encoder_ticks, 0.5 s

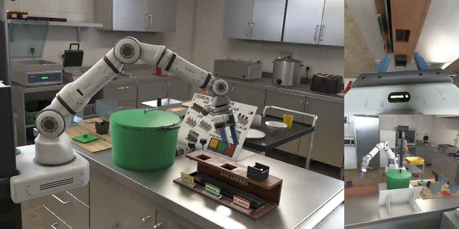R joints 35 39 77 -19 49 49, 597 -443 208, 9 -36 -93, 96 29 -2, 68. Torso joints 589. Base. Camera -387 -1312 641, 60 76 -25, 79 -61 5
2448,2496,2919,1836,2605,2600,68,589,0,0,2048

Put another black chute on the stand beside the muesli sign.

2339,2320,3149,1887,2590,2531,68,589,0,0,2048
